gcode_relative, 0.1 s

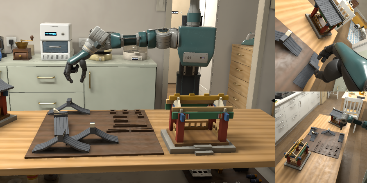R 497 -543 175, -2 0 -100, 36 -93 0, 30, tips 15 24 124, 24 70 125, 6 69 125, -10 40 66, -22 39 59. Base. Camera 1817 -130 480, -96 -10 -25, -11 99 3

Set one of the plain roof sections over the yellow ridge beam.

G91 G1 X-4.0 Y-10.1 Z-13.1 A-0.1 B0.0 C-2.1 S29.5
